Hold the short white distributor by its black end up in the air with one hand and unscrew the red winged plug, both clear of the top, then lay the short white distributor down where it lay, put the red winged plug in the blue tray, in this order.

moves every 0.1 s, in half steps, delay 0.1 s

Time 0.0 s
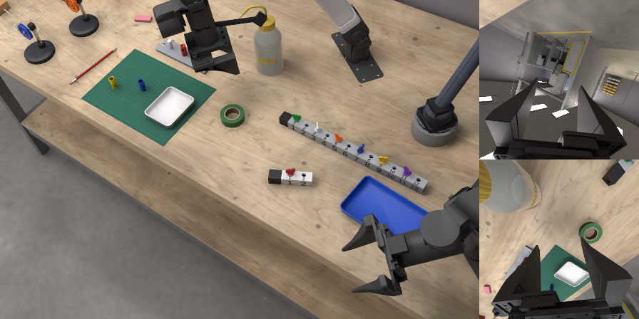C556 R470743481503600501530500405075 L522744340410542492514512402075

hold
R502496493
R506490481500500500495
R511486459
R517488430498502501500
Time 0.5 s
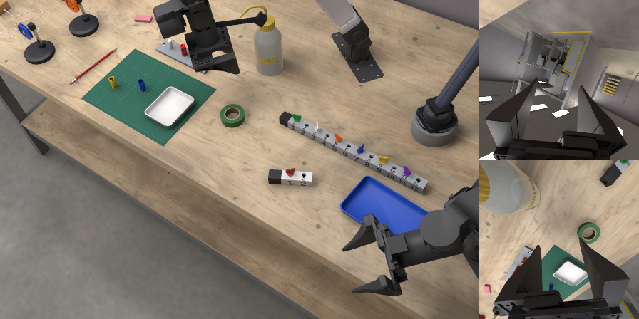C556 R470742479503600501530500405070 L522744340410542492514512402075

R528494404496506501500
R537500387496514501496
R542504376497522500500
R540510367496528498497
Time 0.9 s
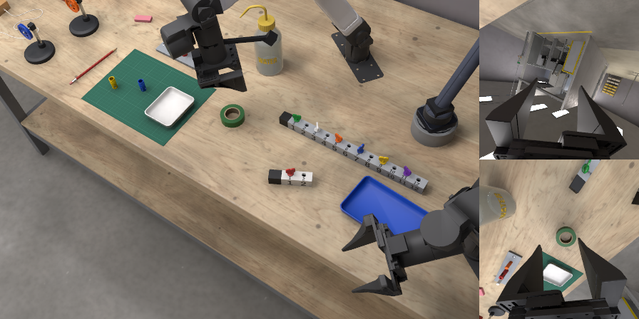C556 R476741459502600498524498403066 L522744340410542492514512402075

R537514367496532498500
R537518367498534497500
R537522369496532495500
R538528371496530495496
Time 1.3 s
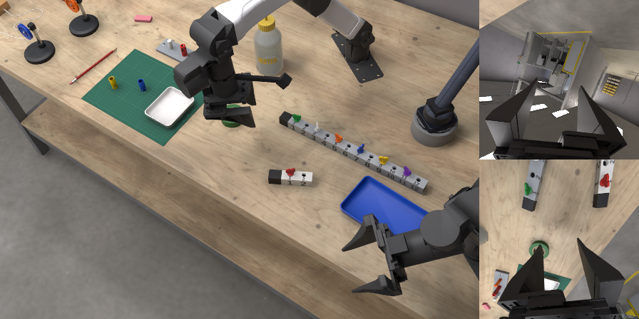C556 R483744433502600495502495400063 L522744340410542492514512402075

R539538385498526494500
R538548401502520493497
R529548436504514492500
R518542467507508492500
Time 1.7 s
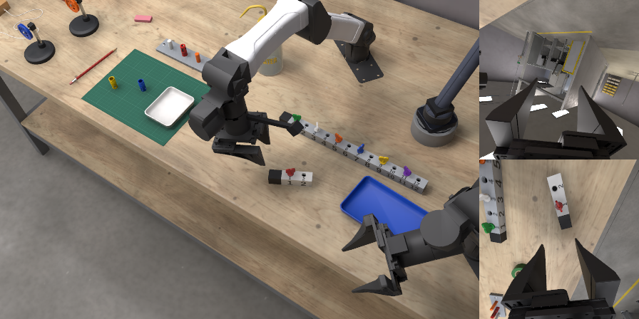C556 R490752412504600493485494401056 L522744340410542492514512402075

R512526489505504494500
R506514498
R507504502
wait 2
R507506502502498493500
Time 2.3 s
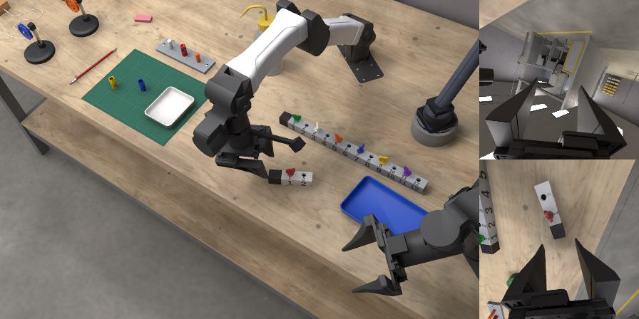C556 R491756408506600494483495402056 L522744340410542492514512402075

R513510498502494489500
R518522497503488480500
R520538507504484472500
R532548523510484467500
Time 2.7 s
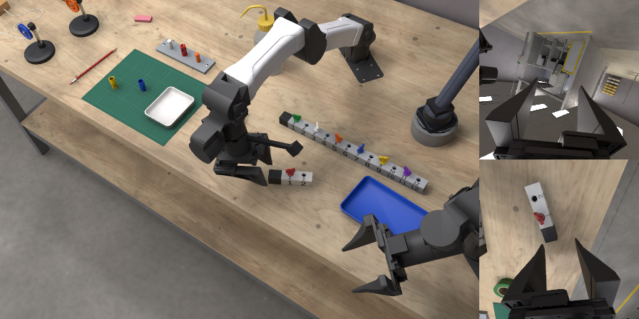C556 R489758403508599487488488401056 L522744340410542492514512402075

R539550541519490468500
R540556550527494472500
R538558554530496477460
R534554552530498480460
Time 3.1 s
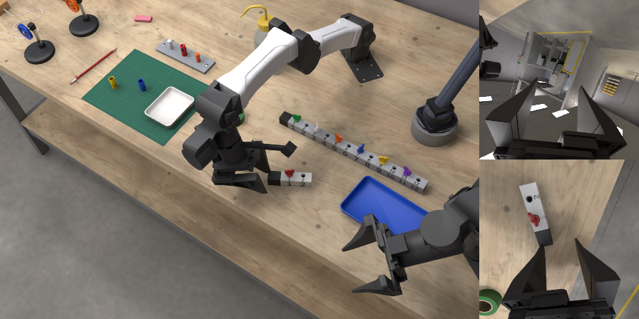C556 R489761402517597481493482402054 L522744340410542492514512402075

R532548546530498483460
R531546544528498484478
hold
R528544547529498486500
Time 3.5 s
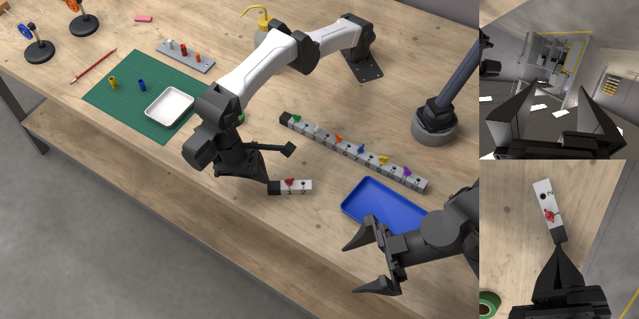C556 R490763402519597482493483402000 L522744340410542492514512402075

R528544547
hold
hold
R518528531518500491500
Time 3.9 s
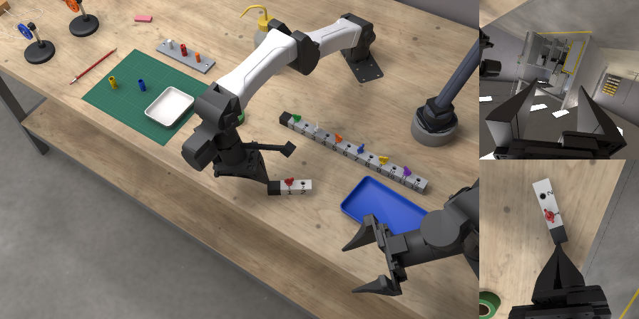C556 R490763402519597482494483402000 L522744340410542492514512402075

R509512516508498497500
R508498507504496502500
R506482498500494507538
R507470500501494512500
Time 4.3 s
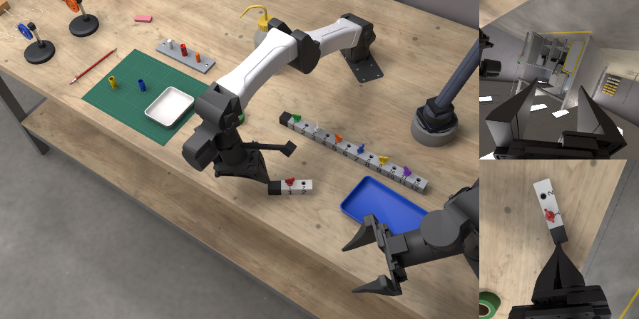C556 R490762401518597481495482402000 L522744340410542492514512402075

R510464500502492513540
R511462502501492512534
R510466500502492509500
R508474504
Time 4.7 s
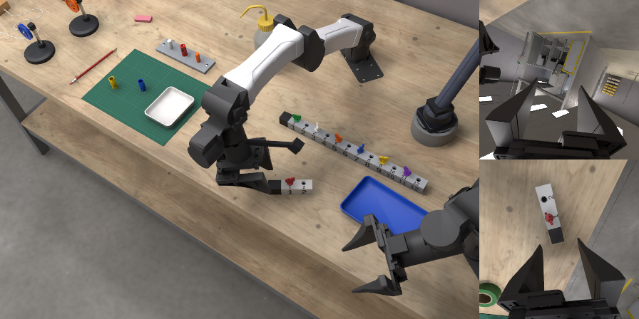C556 R491757400511598481501481402064 L522744340410542492514512402075

R510484510504498499500
R518498524
hold
hold
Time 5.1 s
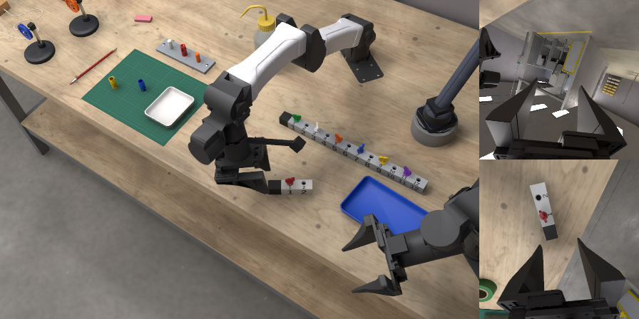C556 R490755398507597479502478402064 L522744340410542492515512402075

R514508515507498492500
R508520511503498490500
R513536510503496488500
R512548513505496484500
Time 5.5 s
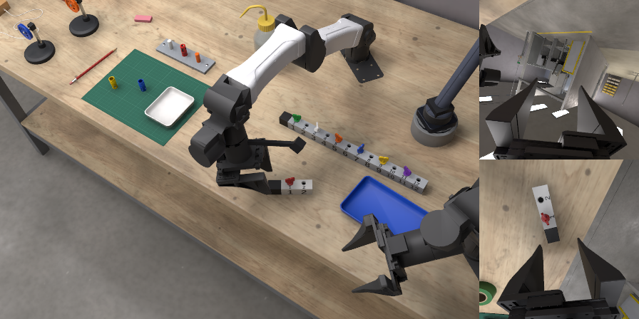C556 R491757399510597479503478402064 L522744340410542492514512402075

R508546511504496485500
R503540508502498486500
R505530506
R504524505502498493500
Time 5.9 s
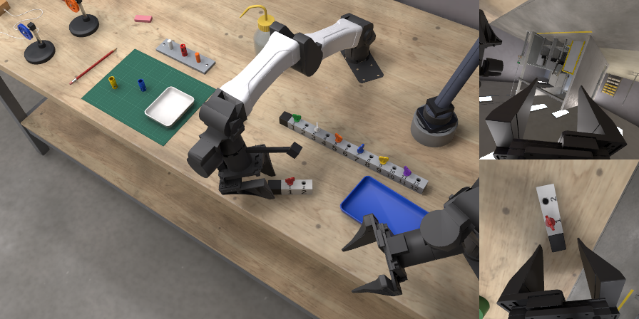C556 R492765400520596481503480402064 L522744340410542492514512402075

hold
hold
hold
R501508502500498500481
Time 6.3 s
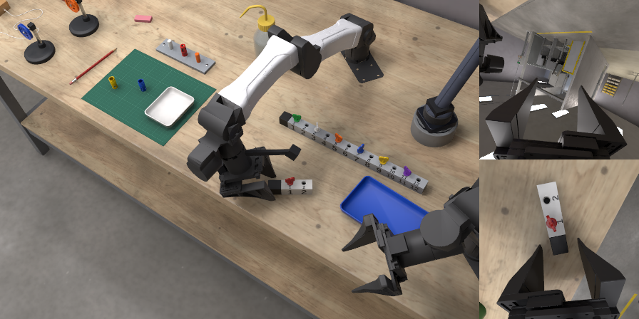C556 R493767401522596482503481402064 L522744340410542492514512402075

R502510503500498500460
R500512507500500500460
R498508501498500501460
hold
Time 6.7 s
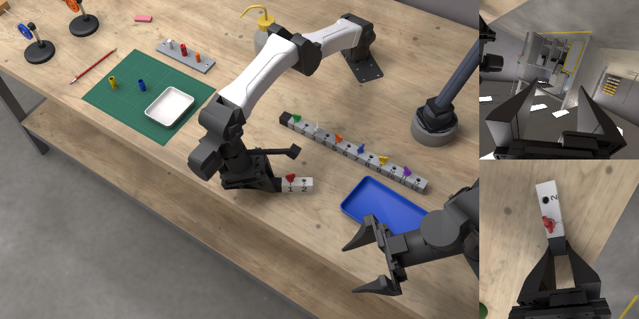C556 R493768402522596483504481402025 L522744340410542492514512402075

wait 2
R497492500 L502488509497502500495
R497474500497502500500 L504474522493506500490
R502444503492510496500 L506460548488514501500
R503414510484522492500 L511452577483524500496
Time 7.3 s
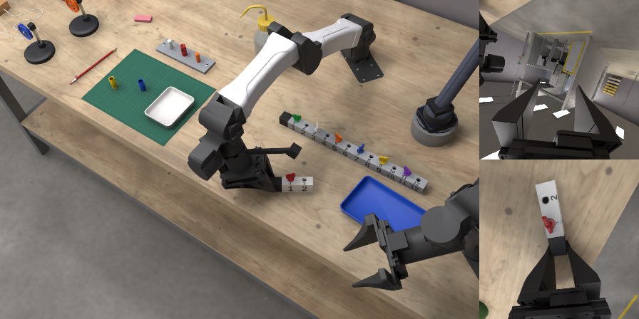C556 R493767402522596483503482402025 L522742342410542492513510401065

R504390529474538485500 L515446606477534502500
R505380546464552479500 L518446624471542504495
R507388565461558475500 L518448627468546507500
R511406577460556473500 L516450624467546510495
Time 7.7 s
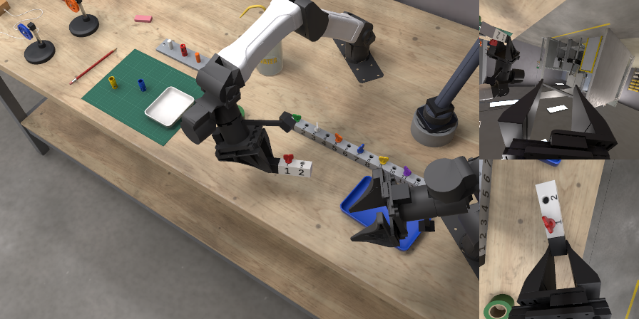C556 R494749408525590464478469407025 L525732361409540507490495401056

R515428584464550475500 L510446626468544517500
R516446581472542479500 L506450631472542519495
R513466560481530484500 L503456630476538521500
R509478538487520490500 L500458633477532522496
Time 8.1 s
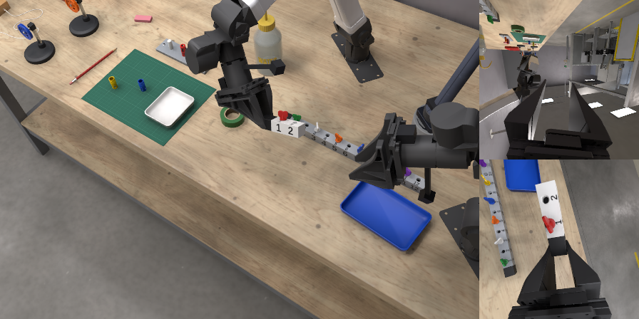C556 R495734423519575437443456430025 L527723386411536528461472412046

R504488519 L494458635481524524500
L484460632485516524495
L469470618489506518500
L456482601491498514495
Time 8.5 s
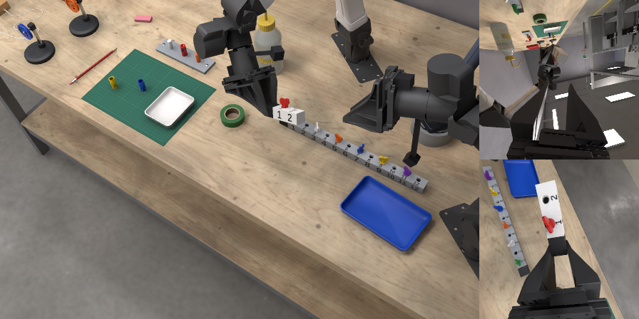C556 R495731428516571432436455438025 L526716412413528540451454426037

L456496571493494510500
L466506538495494506500
L478502511
hold
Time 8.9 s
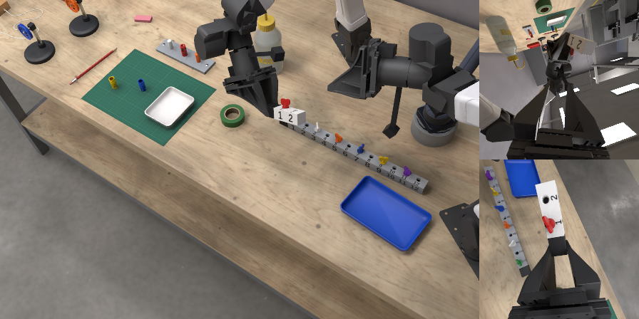C556 R495731428516571432436455438025 L519715426410524536457447427032

L495494504
R506496501
hold
R507496502497498500500 L493500500500500500500
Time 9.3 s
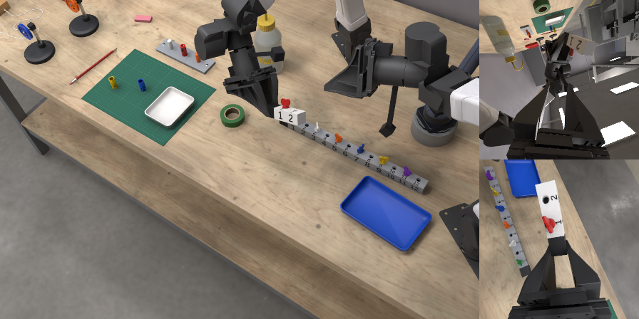C556 R495731429516571432436455438025 L518715426410524535457447427032

L487508500497500500500
R510498503497496502500 L476516498496500501500
R514498502495494504500 L466520498494498502500
R513494500494492505500 L456524498493498500500
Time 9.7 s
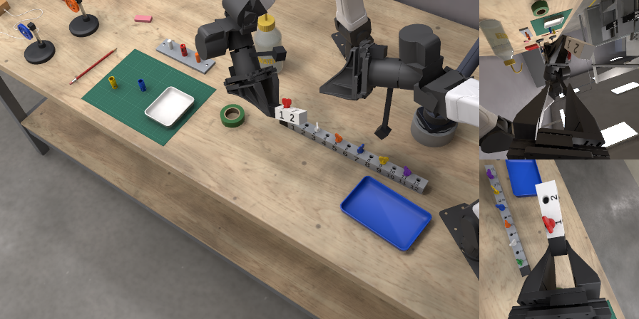C556 R496732429517571432438454437025 L514717426409524535458445428032

R512492499493492508500 L453526501493498500500
R510490497493492508500 L451524505493498500500
R512490499493492508500 L450522507494496502500
R510490497495492506500 L453518508496498501500
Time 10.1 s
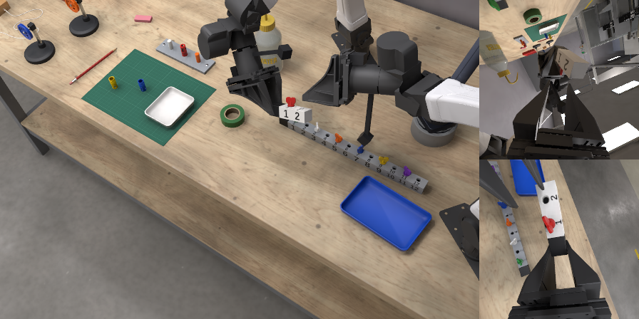C556 R498732429517570431443450435025 L506722426409526531459442430032

R510492497495494506500 L459514509498500501500
R508492497495496504500 L468508507
R505492496495496504500 L478504507
R503492498
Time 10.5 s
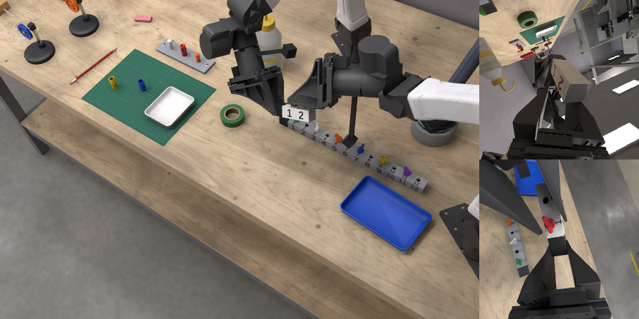C556 R499731429517570430446447434025 L499725428408526530460440430032

L494498502
hold
hold
R503494498498500501500 L499500506500502500487
R503496498500500503500 L503502508497504500468
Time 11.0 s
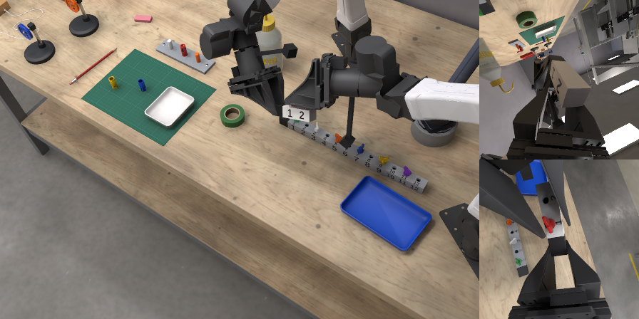C556 R499732429517570430447447434025 L498725428408526530460440430032

hold
hold
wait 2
R504498502500502497500 L499498498498494504500
R504498502501506494500 L500498497499490508500
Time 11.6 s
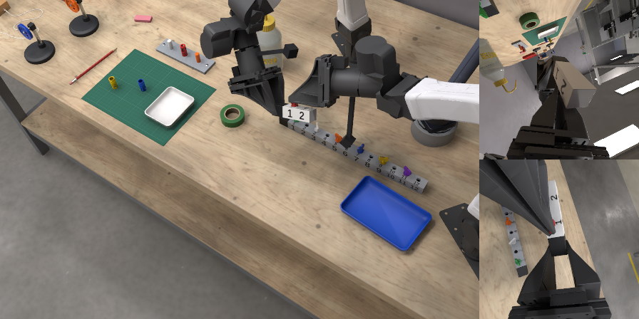C556 R499731429516570430447446434025 L499726429409527532458440432003

R508500501499512488500 L498498494498480514500
R510502503498520484500 L498498494498474521500
R512504506499526478500 L501498494498466527500
R513504508499528478500 L502496496497464530500
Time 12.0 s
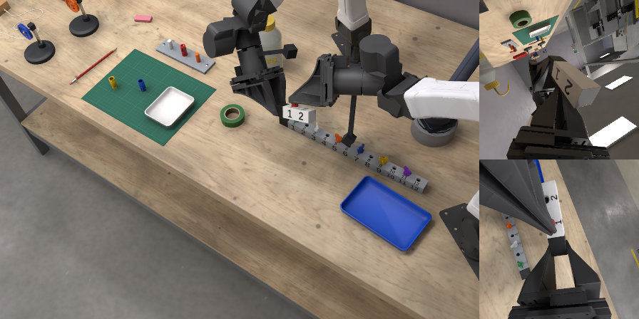C556 R499731429514569429440449439025 L499726428404520522471437428003

R513502508499528476500 L502492496497462530500
R512504506500528477500 L500490497497462530500
R509504506500526480500 L500494497496464525500
R508506507501526482500 L503498498497468522500
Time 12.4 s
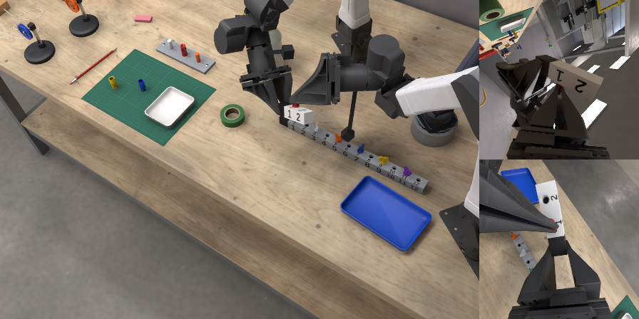C556 R502732430511566426423459451025 L499724428400500497502435424003

R506504505502520486500 L503500498495476516500
R502504506501514492500 L503504498494484509500
hold
hold
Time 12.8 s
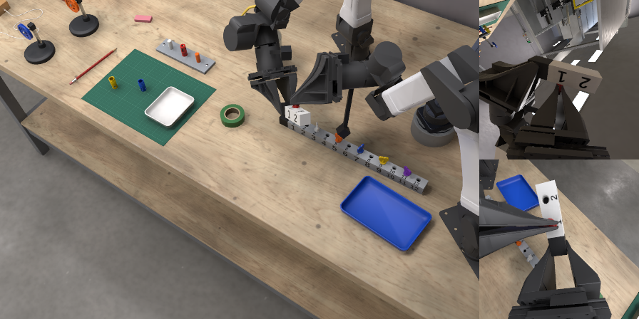C556 R503733431507565425414466462025 L499723428403488481522438425003

hold
hold
L504498495496496501530
hold
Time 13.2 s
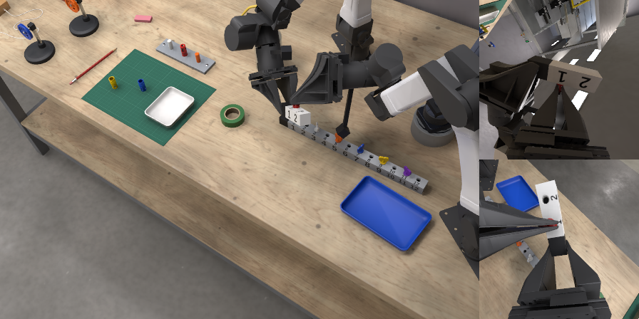C556 R503733431507565424414466462025 L499724428403488481522437426005

hold
hold
R500502503502500499500 L501500502500502497500
R498502501501494502500 L502502509504506495500
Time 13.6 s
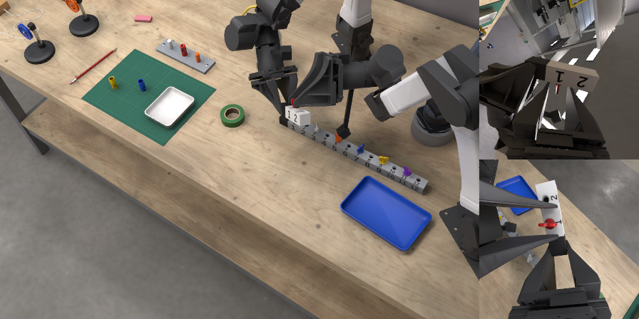C556 R503733431507565425414466462025 L500724428403488480523436427033

R494500499500484507500 L500500510506518488500
R489496496500474517500 L498498504505532476500
R486492491499464526500 L500496503503546465500
R486488488500458530500 L500498500503554458500
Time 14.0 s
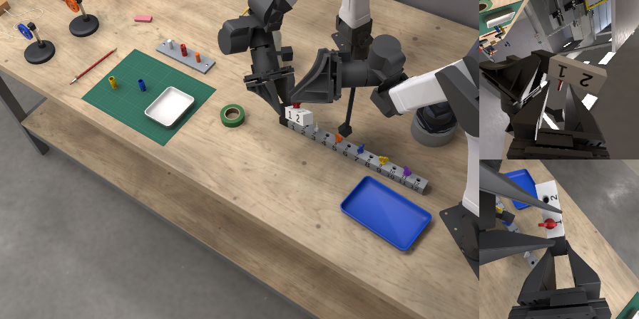C556 R502734431512567427422460451025 L499724429400499496504435424033

R483488488500454533500 L502506499501560452500
R486488488500454533500 L506516498500562447500
R490490487501452532500 L509520498499562446500
R490488487501452532500 L510518500499562446500
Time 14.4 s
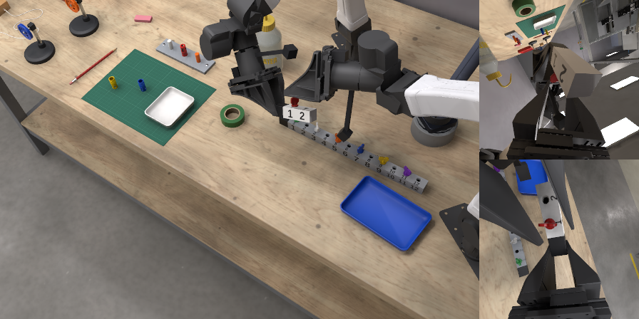C556 R499732428518571432451446431025 L498724430411529535454443432033

R492488486501452532500 L513514500502562446500
R492486486500454533500 L514510499505560446500
R495488486500456530500 L514506499504558449500
R498488487500460527500 L512502499503554455500
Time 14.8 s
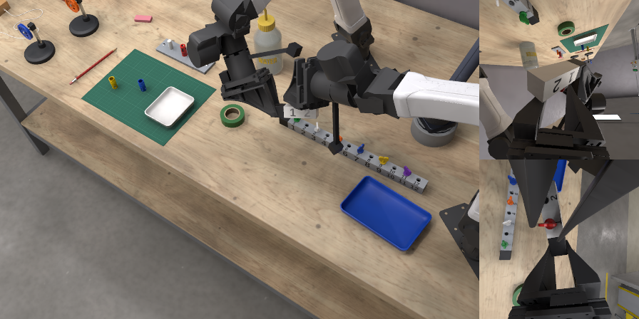C556 R497730426522576439489440421025 L500727430448554566414466461033

R500490490501468522500 L509500498503544465500
R502492493501476514500 L504500499504530475500
R502496496500486507500 L503500500502516486500
R500498497500494503500 L498498501504508495500
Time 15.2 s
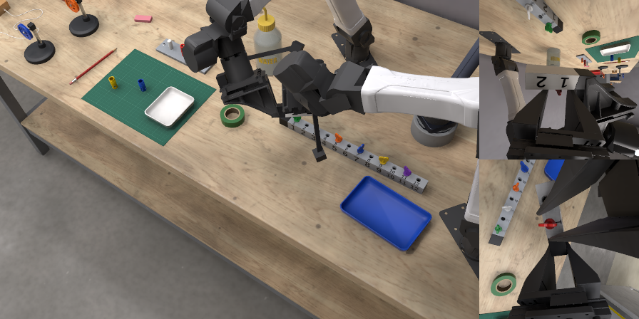C556 R497728424523580444513441421025 L502727430481561577402488485033

hold
hold
R503498498 L497498502500500500500
hold
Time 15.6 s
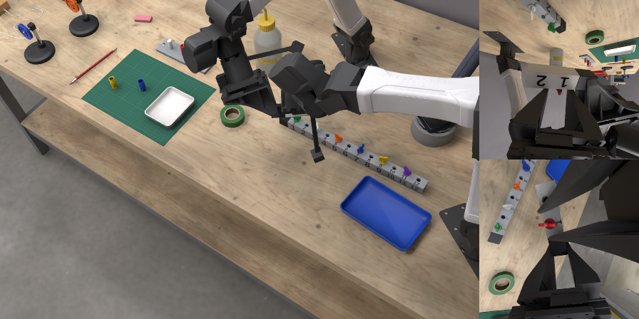C556 R497728424523580444514441421025 L502727430483560578401489487033

L496500498
R502500496 L500500500499498498500
R504502495500500497500 L505498506496498498500
R505504494 L504498505496496498468
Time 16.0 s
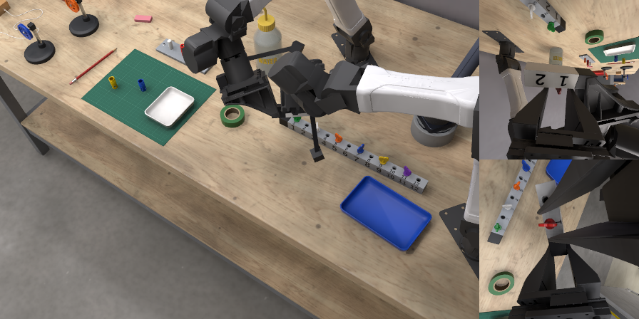C556 R497729424523580444515441421025 L502727431483561578401489487033

L504498505
L502500503
hold
R502500499499504496500 L500498500499496506500
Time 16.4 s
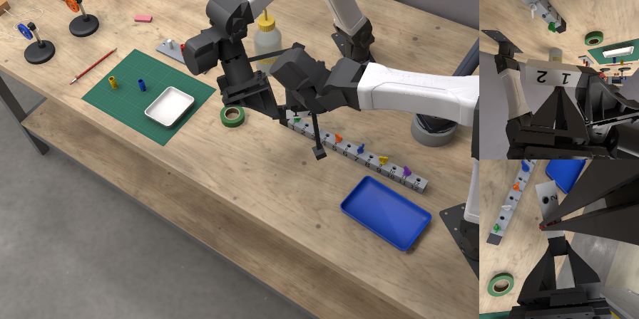C556 R497729424523580445514441421025 L503727431482562576402490486003

R502500503497512490500 L499498498500486513500
R505502506497524480500 L495498496499470526500
R506502511498540471500 L490498493498450544500
R508504514497554462500 L484496489497430560500
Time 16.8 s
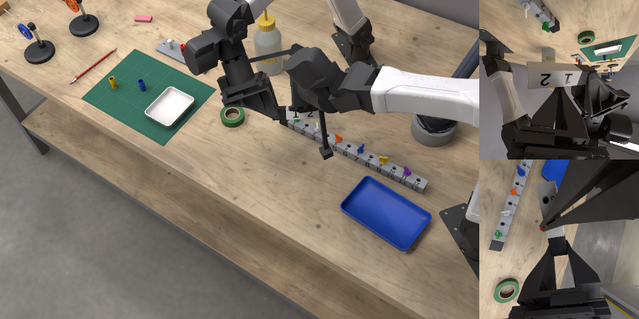C556 R497730425524578442500440420025 L502727430465560572406479472003

R513506518496562455500 L484492489496418568500
R519508518497566450500 L484490489495410574500
R522506516496568448500 L489490488495408576500
R524506512497566450500 L497488492497410572500
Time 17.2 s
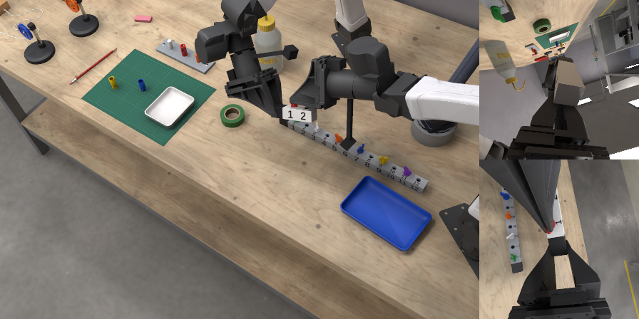C556 R499732428518570431450446432025 L500727429412532535453443433003

R526508511498558454500 L502488499499418566500
R524510509498546464500 L507492502500436550500
R520508507499532476500 L508498504500456533500
R512504503499520486500 L505504504498474517530
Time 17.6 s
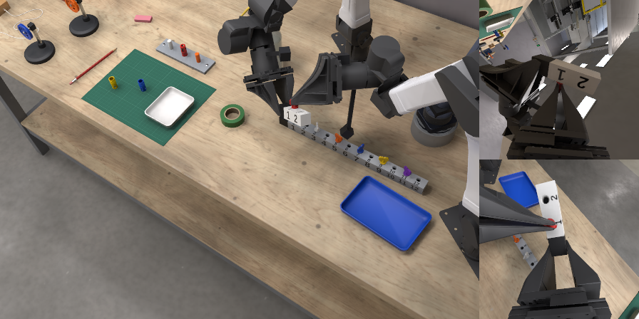C556 R503734430510566425417465458025 L500724428401493485516438424003

L501506502
hold
hold
R499494498498494504500 L498498501498506497500
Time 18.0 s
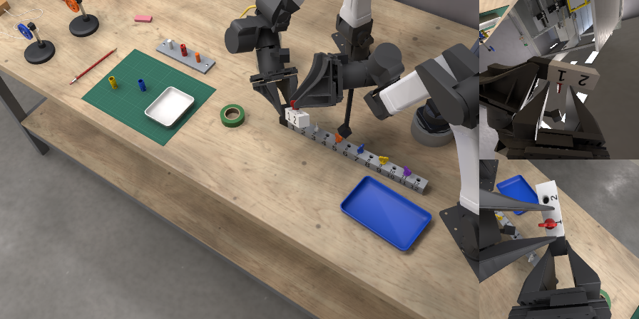C556 R504735431509566425412469463025 L500725428403489477525438426033

R498492497499488508500 L496496498498514491500
R493488490498474517500 L498492497500532480500
R484486489498460527500 L496492495503552465500
R482486486499446538500 L499498498505568446500
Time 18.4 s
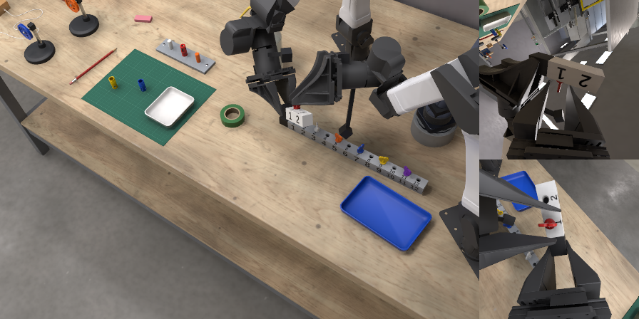C556 R502734430512567426420463453025 L499725428400498492507435425033

R482486483499436546500 L504506502505582434500
R484484482502434549500 L511516504502588426500
R484484479502432549500 L518524504500592420500
R490484480502434546500 L522522506501586422500
